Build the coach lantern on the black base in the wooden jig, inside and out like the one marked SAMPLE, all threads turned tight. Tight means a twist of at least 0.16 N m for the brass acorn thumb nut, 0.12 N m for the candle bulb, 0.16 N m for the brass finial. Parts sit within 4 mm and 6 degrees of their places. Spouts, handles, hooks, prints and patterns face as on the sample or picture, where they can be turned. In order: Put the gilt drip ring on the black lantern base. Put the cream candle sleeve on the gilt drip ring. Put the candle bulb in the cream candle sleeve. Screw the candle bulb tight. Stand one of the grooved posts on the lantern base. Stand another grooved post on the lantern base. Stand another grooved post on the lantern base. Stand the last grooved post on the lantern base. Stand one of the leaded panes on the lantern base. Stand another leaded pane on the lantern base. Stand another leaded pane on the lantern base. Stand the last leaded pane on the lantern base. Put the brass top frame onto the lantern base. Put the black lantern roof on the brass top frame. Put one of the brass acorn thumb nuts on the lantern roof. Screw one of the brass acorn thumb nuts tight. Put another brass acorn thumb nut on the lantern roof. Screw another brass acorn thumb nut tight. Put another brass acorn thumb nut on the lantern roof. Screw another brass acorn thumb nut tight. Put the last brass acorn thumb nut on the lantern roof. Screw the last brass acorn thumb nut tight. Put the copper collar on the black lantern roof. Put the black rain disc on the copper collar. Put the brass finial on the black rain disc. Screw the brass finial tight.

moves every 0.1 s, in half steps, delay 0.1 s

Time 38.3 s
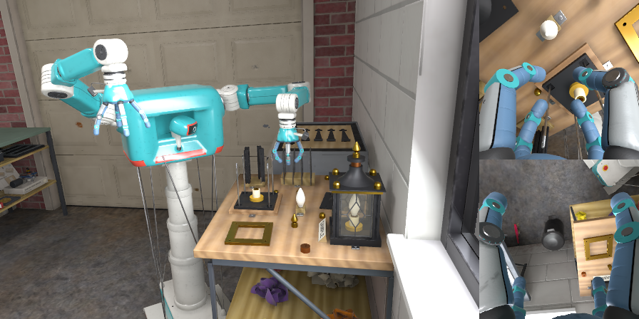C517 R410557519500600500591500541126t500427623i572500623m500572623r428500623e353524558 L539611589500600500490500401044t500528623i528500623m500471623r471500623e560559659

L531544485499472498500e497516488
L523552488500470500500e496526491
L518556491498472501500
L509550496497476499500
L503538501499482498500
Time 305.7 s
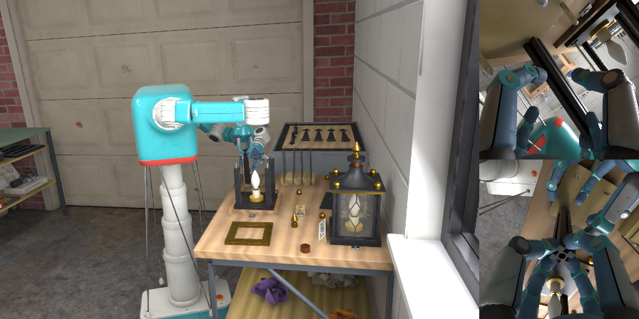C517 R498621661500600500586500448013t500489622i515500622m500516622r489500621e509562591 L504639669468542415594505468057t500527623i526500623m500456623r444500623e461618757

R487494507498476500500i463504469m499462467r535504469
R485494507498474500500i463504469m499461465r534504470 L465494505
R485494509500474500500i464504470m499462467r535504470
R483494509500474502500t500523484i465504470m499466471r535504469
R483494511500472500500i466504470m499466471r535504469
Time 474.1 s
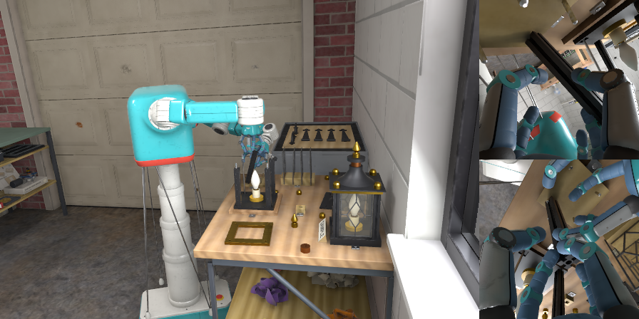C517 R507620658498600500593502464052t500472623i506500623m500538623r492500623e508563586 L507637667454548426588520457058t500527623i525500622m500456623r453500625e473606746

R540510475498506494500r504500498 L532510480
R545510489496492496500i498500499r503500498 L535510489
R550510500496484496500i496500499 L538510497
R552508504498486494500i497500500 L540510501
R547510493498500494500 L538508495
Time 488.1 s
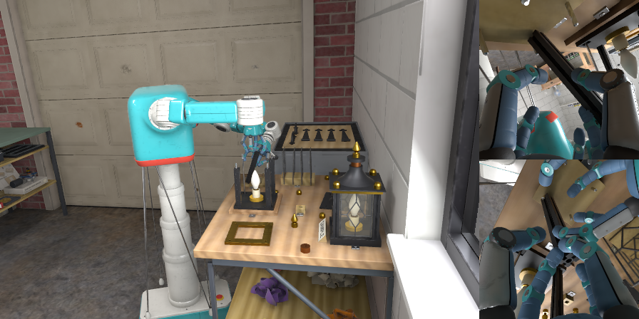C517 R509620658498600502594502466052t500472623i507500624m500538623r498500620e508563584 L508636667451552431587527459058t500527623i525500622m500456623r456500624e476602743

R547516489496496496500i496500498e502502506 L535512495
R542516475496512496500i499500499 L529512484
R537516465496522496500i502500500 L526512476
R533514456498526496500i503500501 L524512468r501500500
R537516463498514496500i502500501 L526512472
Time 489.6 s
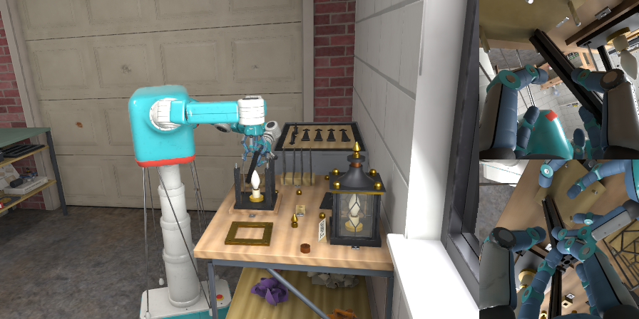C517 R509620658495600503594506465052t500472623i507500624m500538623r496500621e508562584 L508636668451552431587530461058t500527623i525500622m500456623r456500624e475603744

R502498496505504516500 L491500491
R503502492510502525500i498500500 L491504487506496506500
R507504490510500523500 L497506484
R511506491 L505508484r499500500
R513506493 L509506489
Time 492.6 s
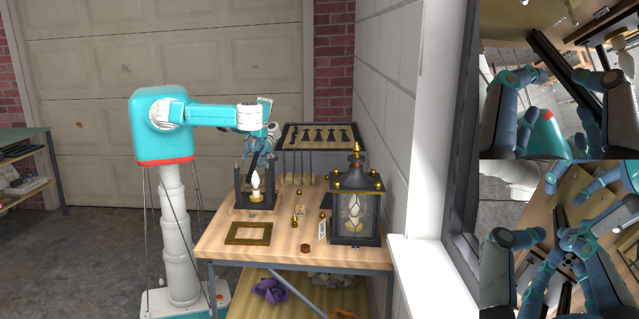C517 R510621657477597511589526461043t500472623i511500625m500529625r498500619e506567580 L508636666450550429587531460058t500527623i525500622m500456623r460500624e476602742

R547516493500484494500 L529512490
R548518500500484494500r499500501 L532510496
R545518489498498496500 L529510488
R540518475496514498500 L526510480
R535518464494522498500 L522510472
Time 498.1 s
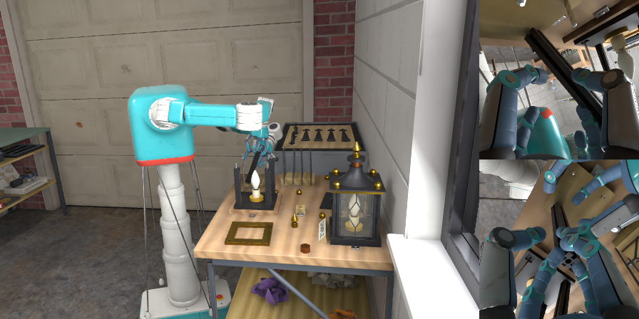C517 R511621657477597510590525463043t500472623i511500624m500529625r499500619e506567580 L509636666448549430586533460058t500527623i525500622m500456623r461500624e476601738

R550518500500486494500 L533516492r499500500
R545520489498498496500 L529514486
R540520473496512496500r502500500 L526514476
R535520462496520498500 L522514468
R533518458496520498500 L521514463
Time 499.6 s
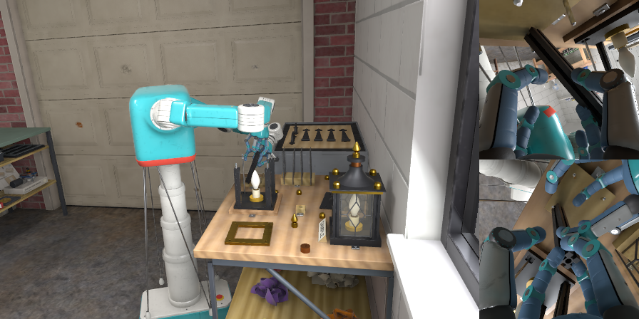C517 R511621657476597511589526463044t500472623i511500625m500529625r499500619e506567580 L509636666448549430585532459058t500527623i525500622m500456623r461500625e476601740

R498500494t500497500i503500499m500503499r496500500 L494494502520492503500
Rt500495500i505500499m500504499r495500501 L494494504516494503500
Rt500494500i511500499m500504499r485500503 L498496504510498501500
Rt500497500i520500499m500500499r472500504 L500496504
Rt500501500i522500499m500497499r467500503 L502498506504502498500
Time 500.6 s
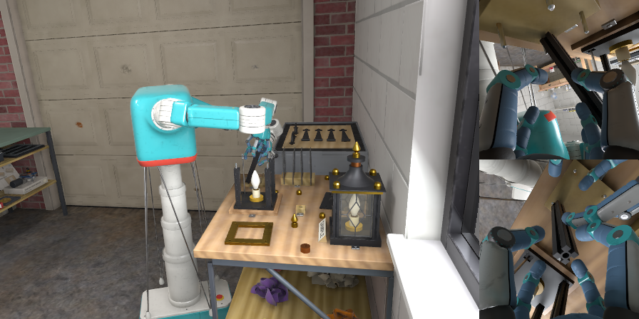C517 R512622655473596512589529464045t500471623i533500620m500530623r469500623e506568580 L509636670449557435586538466058t500527623i525500622m500456623r463500625e476601746

R504510498505504512500i507500503m500499500 L499496508504502498500
R504506498503502508500i503500502 L501498508
Ri492500501
Ri488500500
R496498500500500500500i489500500
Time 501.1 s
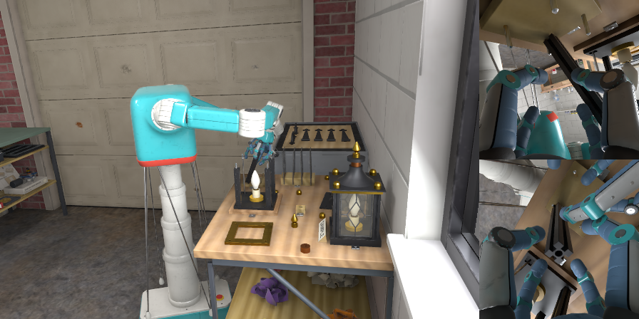C517 R514624654467593515585537463044t500471623i538500623m500529623r471500623e506571579 L510635672449559437586538465058t500527623i525500622m500456623r460500625e477599746

hold
R498498502t500504500i495500500m500495500r505500500 L498500502
R493498508500498500500i495500500 L496502506
R493498510498496498500t500504500i495500500r505500500 L493502510498500498500
R494498506t500504500i495500500m500495500r505500500 L493502510
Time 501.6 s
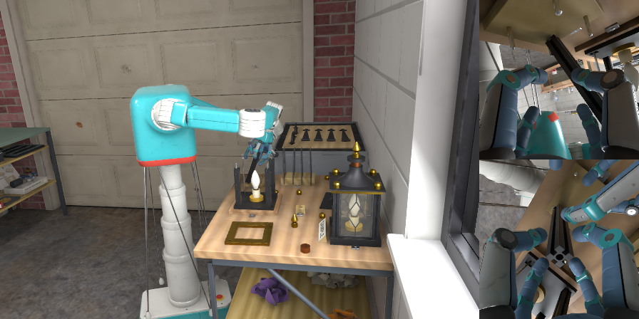C517 R513624655466593515586537464037t500474623i527500623m500525623r475500623e506571580 L509636673449559437586538465058t500527623i525500622m500456623r460500625e476600747

R496498502500500500500t500504500i495500500m500495500r505500500 L493502510
R498498500t500504500i495500500m500495500r505500500 L493502510498500500500
Rt500504500i495500500m500495500r505500500 L493502508
Rt500504500i495500500m500495500r505500500
R498496498498506500500t500504500i495500500m500495500r505500500
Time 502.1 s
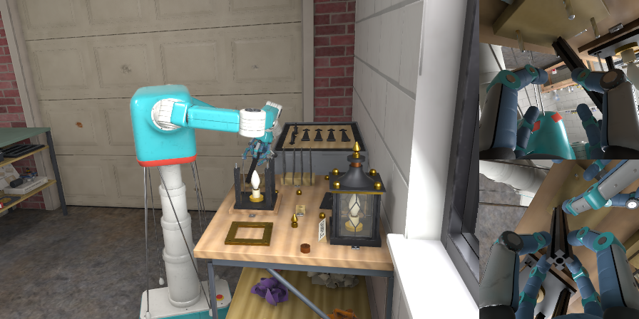C517 R513624656467593514586536464025t500480623i520500623m500519623r481500623e506571580 L508637675450558436586536465058t500527623i525500622m500456623r460500625e475602750

R496498494494516502500t500504500i495500500m500495500r506500500
R495498490492524503500t500504500i495500500m500495500r506500500
R495498490492526505500t500504501i499500500m500499500r506500500
R493500487490526505500t500503500m500500499r506500500
R493500485490526505500t500499500r506500500
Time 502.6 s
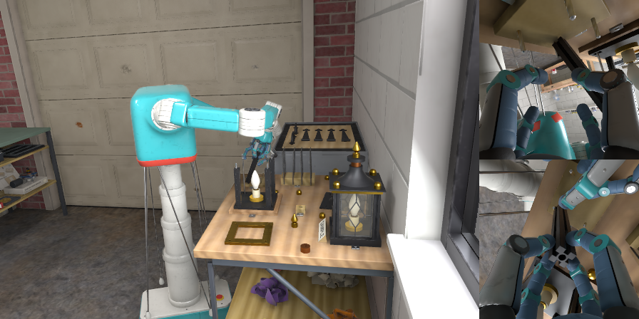C517 R512624655467593515577536448018t500485624i520500625m500516624r489500624e506570579 L508637675449558436586536465058t500527623i525500622m500456623r460500625e475602750

R493500483490526503500r507500499
R495500484490526503500t500502499i492500497m500497499r504500499
R495500486490522503500t500514494i474500488m500482491r516500489
R497502488t500524486i459500475m500469479r527500476
Rt500528480i450500461m500465470r533500466
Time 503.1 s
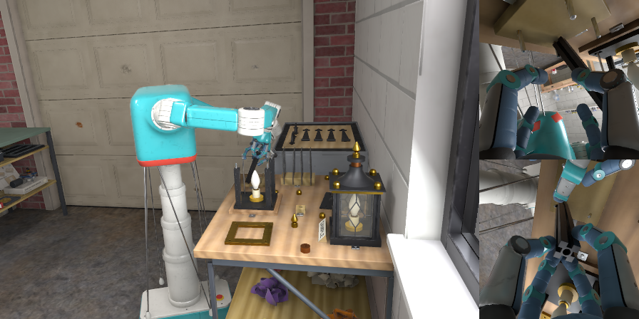C517 R511624653467593515564534431008t500488622i527500626m500510621r497500621e505569577 L508637675449558436586536465058t500527623i525500622m500456623r460500625e475602750

Rt500525481m500470473r531500469
Rt500523482i451500462m500472474r531500468
Rt500522483i451500463m500472475
Rr530500469
L502498496
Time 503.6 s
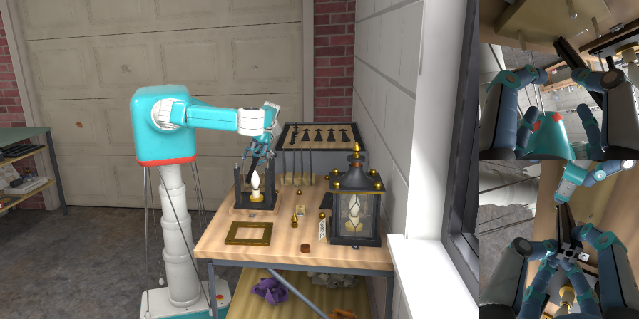C517 R511624653467593515564534431001t500491621i527500626m500506619r498500620e505569577 L508637675449558436586536465058t500527623i525500622m500456623r460500625e475602750

L502498494
hold
hold
hold
Rt500512493i470501486m500485489r518500486
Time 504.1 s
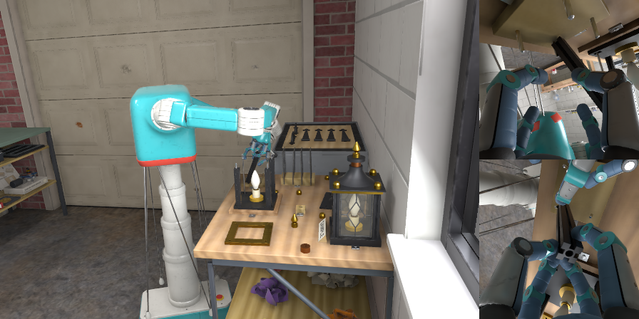C517 R511624653467593515564534431001t500491621i527500626m500505619r498500620e505569577 L508637675449558436586536465058t500527623i525500622m500456623r460500625e475601749

Rt500501500i499500500m500499500r501500500
Rt500499500i501500500m500501500r499500500
Rt500498499i502500500m500502500r497500500
Rt500498498i501500499m500502499r497500499
Rt500494499i502500498m500508500r488500500
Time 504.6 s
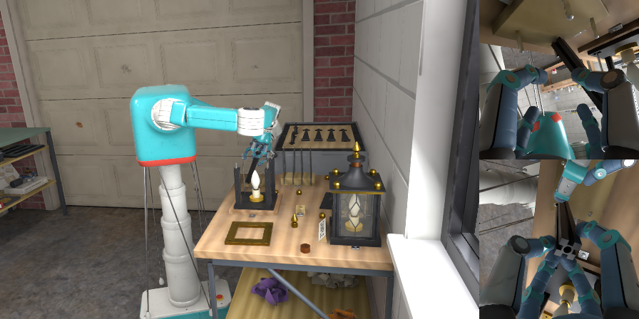C517 R511624652467593515564534430010t500486623i533500627m500509620r495500621e505569577 L509637675449558436586536465058t500527623i525500622m500456623r460500625e475601749

Rt500484499i507500496m500518502r477500501
Rt500476499i512500495m500523503r473500502
Rt500482500i509500497m500519503r478500502
Rt500493501i502500500
Ri495500501m500506501
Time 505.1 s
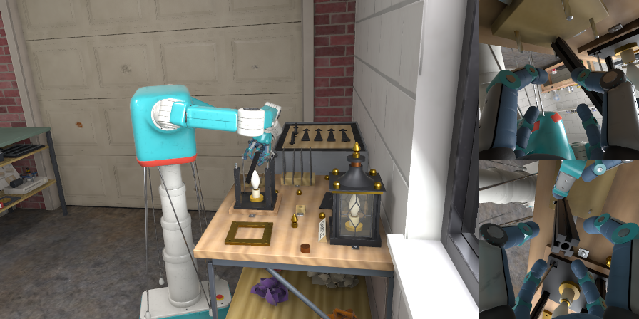C517 R511624652467593514563533430055t500463622i543500622m500531623r468500623e505569576 L509637675449558436586536465058t500527623i525500622m500456623r460500625e475601749

Rt500502501i493500501
R498496502504492500500
R500496506508480497500
R501496508512470495500 L496496496498498500500
R503496510512466495500 L495496488496498502500
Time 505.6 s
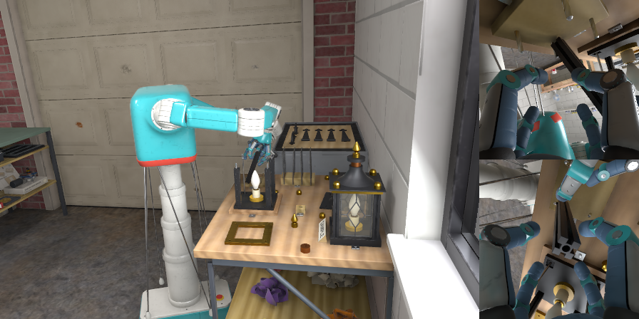C517 R511624653467593515570535438057t500464623i536500623m500535623r465500623e505569577 L509637675450558436586536465058t500527623i525500622m500456623r460500625e475601749

R503496510512466495500 L491496481496498502500
R503496510512466495500 L492494477496498502500
R497496510508472495500 L492494477494498502500
R489492509503484492500 L492496477494498504500
R481488511499492490500 L492496477494498504500
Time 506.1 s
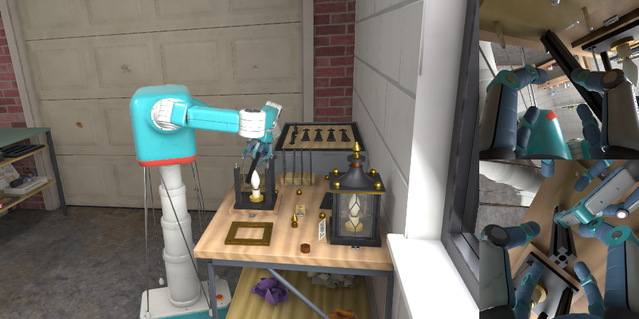C517 R512624655467593514586536464057t500464623i536500623m500535623r465500623e506571580 L507636669450554432586536465058t500527623i525500622m500456623r460500625e474603748

R479486512497496490500e505478510 L492494477494496502500
R479488512499496492500e505482512 L495494482496496502500
Ri507500501
Ri510500501
R485496509i512500502 L504498494
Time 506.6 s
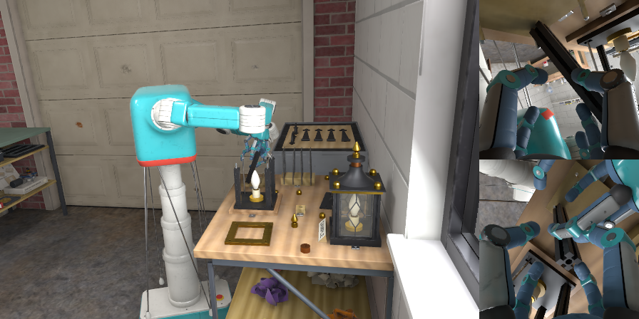C517 R511622656474596511589529464057t500464623i528500622m500535623r465500623e506568580 L505636666451550429587534464058t500527623i525500622m500456623r461500625e473606747

Ri514500502
Ri496500501r504500501
Ri496500501
Rr504500501
Ri496500501r504500501
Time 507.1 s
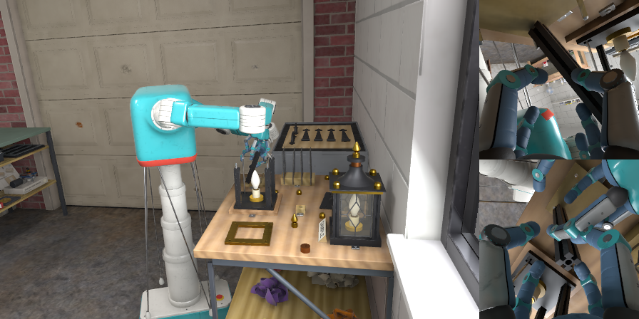C517 R511622656474596512589529464057t500464623i524500623m500535623r467500624e506568581 L505636666451550429587534464058t500527623i525500622m500456623r461500625e473606748

Ri496500501r504500501
Ri496500501r504500501
Ri496500501r504500501
Ri496500501r504500501
Rr504500501
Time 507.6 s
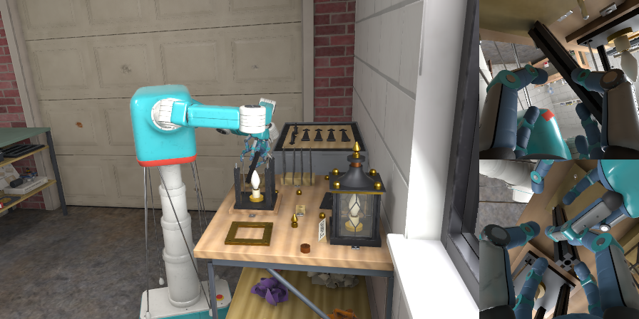C517 R511622657474596512589529464057t500464623i521500625m500535623r472500626e506567581 L505636665451551429587534464058t500527623i525500622m500456623r462500625e473606747

Ri496500500r504500501
Ri496500500r504500501
Rr504500500
Ri496500500r505500500
Ri495500500r506500499 L506500504
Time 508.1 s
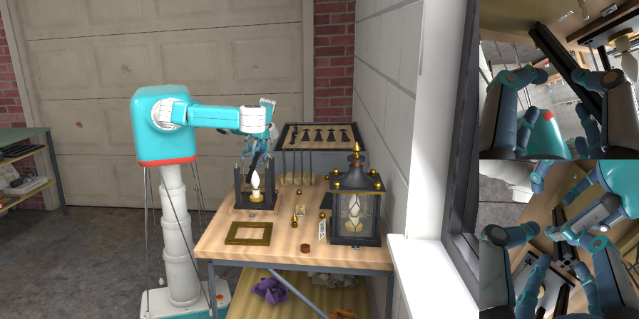C517 R511622657474596512589529464057t500464623i520500626m500535623r478500627e506567581 L505636665451551429587534464058t500527623i525500622m500456623r462500625e473606747

Rr506500499 L503506508
Ri494500499r507500499 L499510510
Ri492500498r507500499 L497514512
Rr507500498 L495516514502498504500
Ri492500497r508500497 L493516514
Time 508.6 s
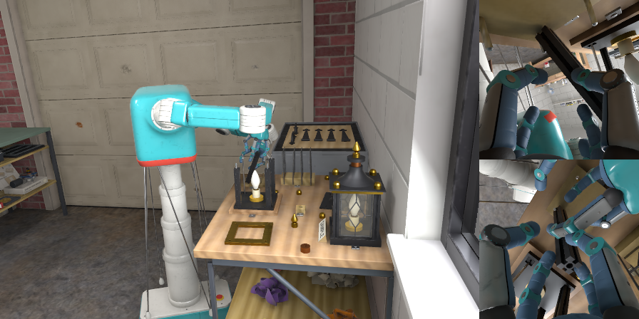C517 R510622657473596512589529465057t500464623i516500626m500535623r486500626e507568581 L504639667451551429587535465058t500527623i525500622m500456623r460500625e472607748

Ri492500497 L491510509
hold
hold
L498498500
hold
hold
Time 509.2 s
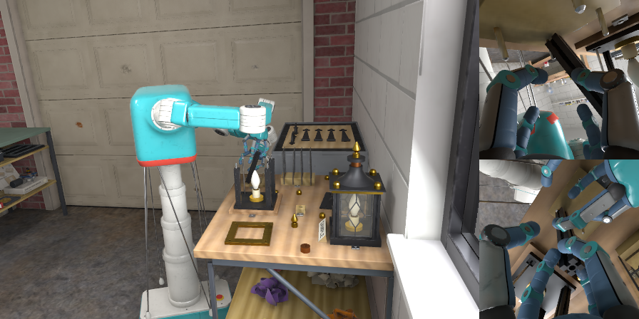C517 R509622657473595512589530466057t500464623i507500623m500535623r493500623e507568581 L503641669450550429586536465058t500527623i525500622m500456623r460500625e471608750

hold
L498498502
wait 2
L498496500
hold
Lr495500499
Lr491500500
Lr491500500
Lr491500500
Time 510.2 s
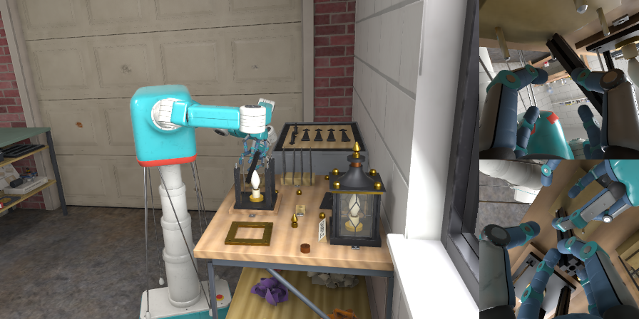C517 R509622657473595512589530466057t500464623i507500623m500535623r493500623e507568581 L503641669450550429586536465058t500527623i525500622m500456623r456500624e471608750

Lr492500499
Lr493500499
hold
hold
hold
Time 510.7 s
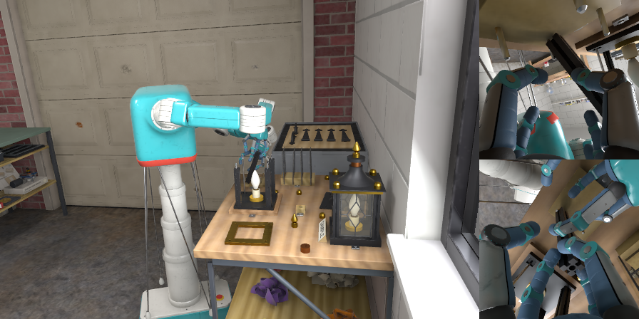C517 R509622657473595512589530466057t500464623i507500623m500535623r493500623e507568581 L503641669450550429586536465058t500527623i525500622m500456623r445500624e471608750

hold
R500496500 L506490498504502498500
R500494498 L512484497506502496500
L514486495506502496500
R500496498 L510492497504502498500
R504500498 L512496495502502498500
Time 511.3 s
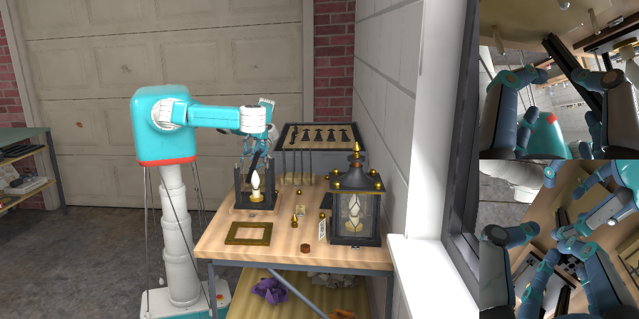C517 R509621657473595512589530466057t500464623i507500623m500535623r493500623e507567581 L505639668450554432587536465058t500527623i525500622m500456623r444500624e473605748

R510502495 L514502495
R508502495 L512502497r499500499
Lr498500499
Ri499500500 Lr497500498
Rr500500501 Lr496500498
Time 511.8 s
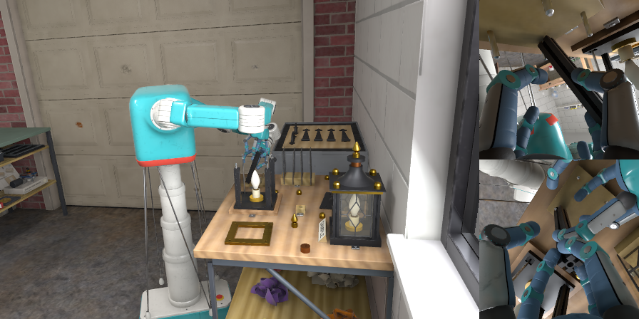C517 R510622657473595512589530466057t500464623i507500623m500535623r493500623e506568581 L507639668450554433586534463058t500527623i525500622m500456623r445500623e475603745

Rm500494500 Lr495500499
Ri498500500m500495501
Rm500495500 Lr496500500
Rm500494500r499500500 Lr498500501
Ri499500499m500493500 Lr499500501
Ri500500499r497500500
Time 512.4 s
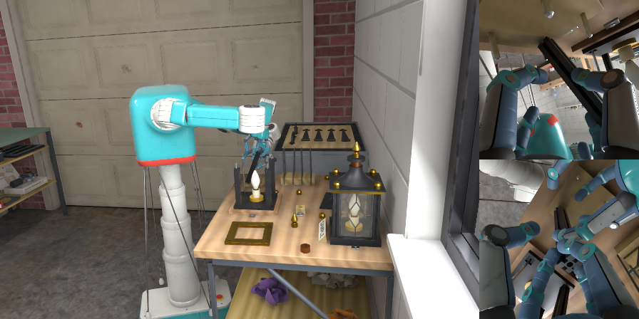C517 R510622657473595512589530466052t500464623i506500624m500530624r493500624e507568581 L507639668450555433586534463058t500527623i525500622m500456623r444500623e475603745

Ri502500500m500493499
Lr498500500
Lr497500500
Lr496500499
Lr495500499
Lr495500498
Lr494500498
R506502496 L508500497
R515506493 L516504495
R523510490 L523506494
R531516486i499500500r499500501 L529510492r497500500
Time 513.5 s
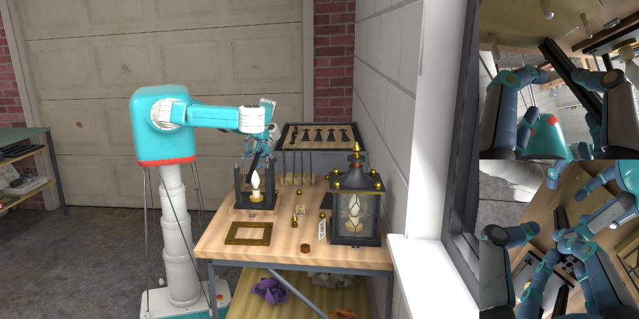C517 R510622657472595512589530466051t500464623i507500623m500529625r492500623e507568581 L507639668449555433586534462058t500527623i525500622m500456623r444500622e475603744

R539520485498500500500 L535512491
R543520493500494498500 L534512497
R546520501502488496500 L536510503
R543518491500498496500i501500500 L532510496
R536520477496514496500i503500501r501500500 L527510488
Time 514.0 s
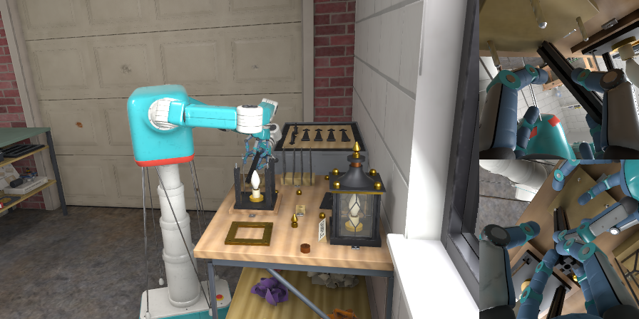C517 R511622658470595511590532472052t500464623i505500623m500530625r490500624e507569583 L508640668449554433586531460058t500527623i525500622m500456623r442500623e476601740

R531520464494520496500 L524510480
R529518460494518498500 L522508474r499500500
R534518472496506498500i499500500 L525508482
R539518487500492496500 L529510492
R544518497502484494500 L532510500
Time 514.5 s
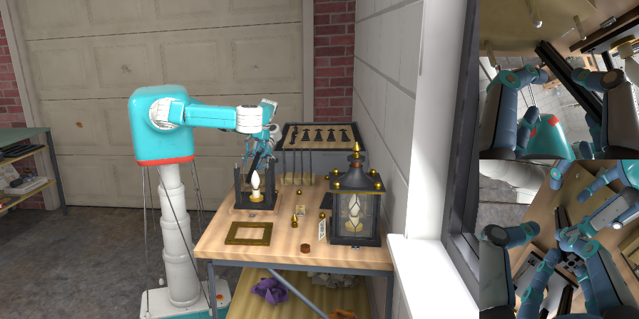C517 R511622656471595512587532463051t500464623i510500624m500529625r494500623e506569580 L508640668449553433586531459058t500527623i525500622m500456623r444500623e476601740

R546518503502486494500r499500500 L534510505r499500500
R543520493498500494500r501500500 L530510498
R536520477494514496500 L527508488
R531520464494520498500 L524508478
R529518460494518498500 L520510473
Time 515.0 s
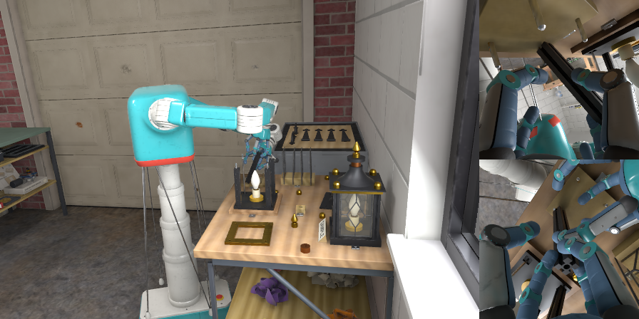C517 R511622657470595511589532468052t500464623i507500623m500529625r490500623e507569582 L508640668449554433586531459058t500527623i525500622m500456623r441500623e476601740

R532518472496504496500i499500500 L523510482
R539518487498492494500 L527510492
R544518499500486494500 L530510500
R546518503502486494500 L532510504
R541520493500498494500 L530510498
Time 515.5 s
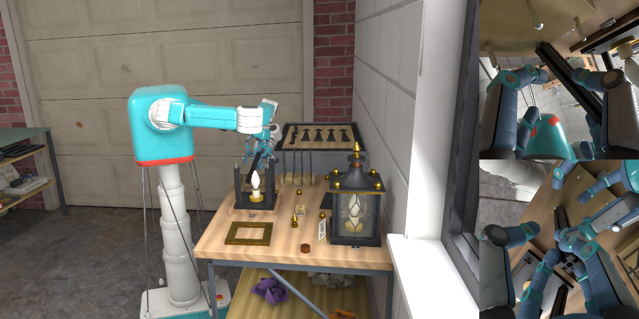C517 R511622657470595511590532469051t500464623i508500624m500529625r491500623e507569582 L509640668449554433586531459058t500527623i525500622m500456623r442500623e476601740

R534520476496514496500 L525508488
R531520466494520498500 L522508480
R529518462494518498500 L520510473
R532518472496506496500i499500500 L523510482
R537518487498492494500 L527510492
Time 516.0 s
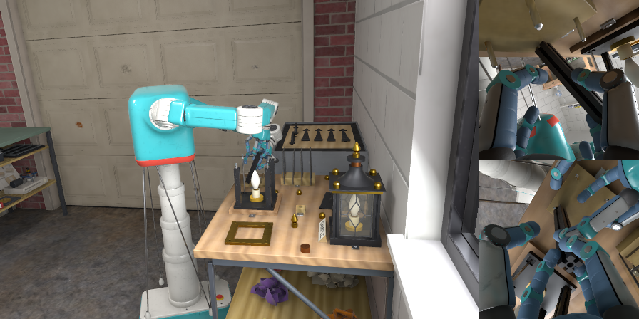C517 R511622656471595513587532463052t500464623i510500625m500529625r494500623e506569580 L509640668449553433586531459058t500527623i525500622m500456623r443500623e476601740

R542518499500486494500 L530510500
R544518503502486494500 L532510504
R541518493498498496500r501500500 L528510498
R534518476494514496500 L525508488
R531518466494520496500 L522508480
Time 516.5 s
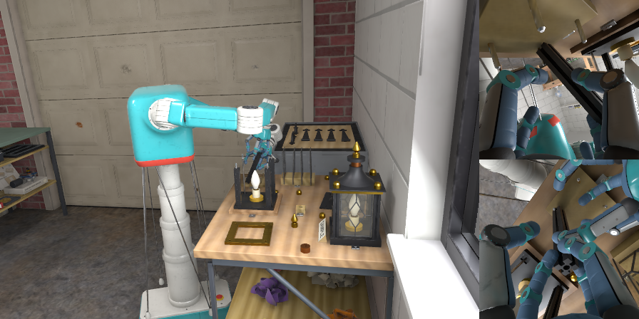C517 R512622657470595511590532471052t500464623i507500624m500530625r490500624e507570583 L509640668449554433586531460058t500527623i525500622m500456623r441500623e476600740

R527518462494518498500 L520508473
R532518472496506498500 L521510482
R537518487498492496500 L527510492r499500500
R540518499500486494500 L528510500
R542518505503486492500 L530508504
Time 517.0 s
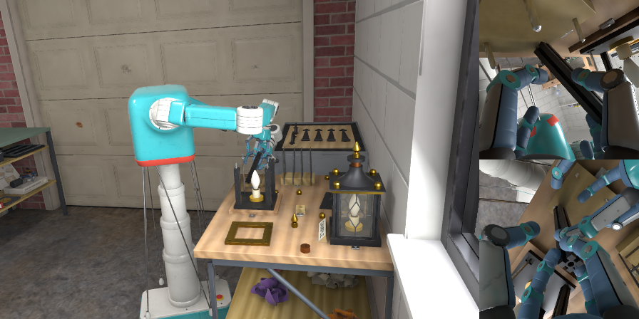C517 R512622656470595512589532466052t500464623i510500625m500529625r494500623e506569581 L509640668449553432586531460058t500527623i525500622m500456623r442500623e476601740

R538518495500500494500 L528508498
R534518478496514496500 L523508488
R529518466492520497500 L520510479
R525516462492518497500 L518510475
R530516474496506496500 L521510482
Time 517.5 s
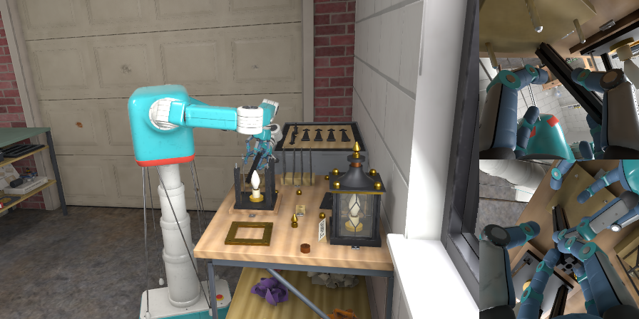C517 R512623656471595512588532465051t500464623i508500624m500529625r493500623e506569581 L509640668449554433586531460058t500527623i525500622m500456623r441500623e476600739

R535518489500492496500 L525510492
R540516501502484494500 L528510500
R542516507502486494500 L530508506
R536516495498500494500 L526508500
R530518478496514496500r504500499 L523508490
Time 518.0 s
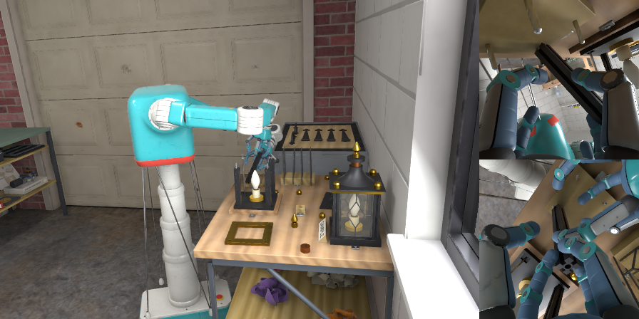C517 R512622657470595511591532472052t500464623i507500624m500530625r490500624e507570583 L509640668449554433586532460058t500527623i525500622m500456623r441500623e476600739

R526518468494520498500 L518508479
R523516464494518498500 L516508475r501500500
R528516476496506496500 L519510483
R533516490500492496500 L523510494
R538516503502484494500 L526510502
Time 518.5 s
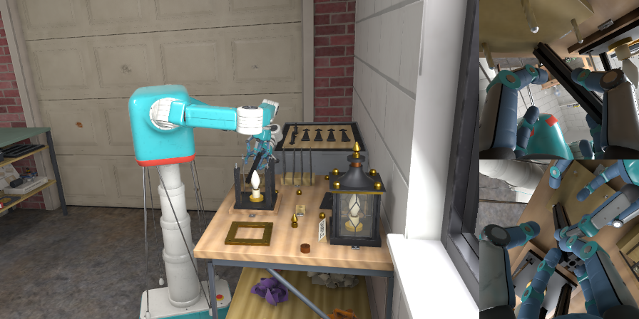C517 R512623655471595513587531463052t500464623i509500625m500530625r495500622e506569580 L509640667449553432586532460058t500527623i525500622m500456623r442500623e476600739

R540516507502486494500 L528510506
R534516497498498496500 L524508500
R530516480494512496500 L521508490
R524516468494520498500 L517508481
R521516463494520498500 L516508477
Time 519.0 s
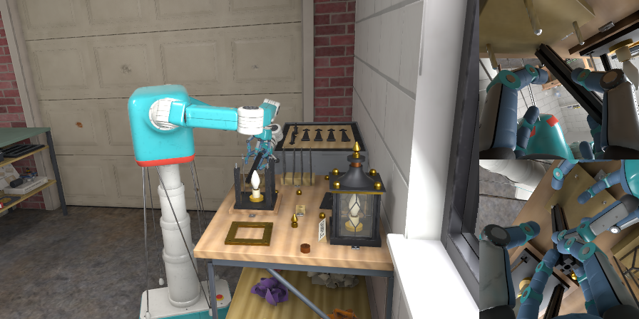C517 R513623657471595511589532468052t500464623i506500624m500530625r492500623e507570582 L510640668449554433586532460058t500527623i525500622m500456623r440500623e476600739

R526514476496506496500 L517510483
R533516492500492496500 L521510494
R536516503502484494500 L524510502
R538514507502486494500 L525510508
R532514496498498496500 L524508500
